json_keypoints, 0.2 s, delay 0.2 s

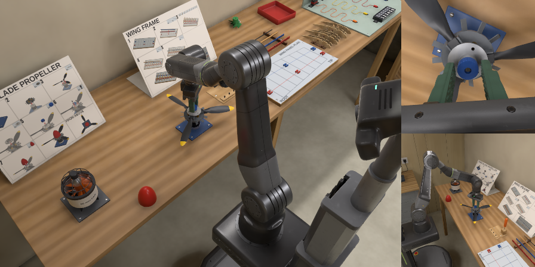R 518 -124 122, 0 0 -100, -48 88 0, 32. Base. Camera -211 548 1068, 48 -47 -75, -70 -72 0
{"arm": {"points": [518.4, -124.2, 241.9, 530.6, -147.0, 121.8, 505.4, -101.0, 122.0]}, "base": [0.0, 0.0, 0.000]}

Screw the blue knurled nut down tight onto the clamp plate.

{"arm": {"points": [518.0, -124.7, 242.1, 543.8, -127.6, 122.1, 491.9, -120.2, 122.2]}}
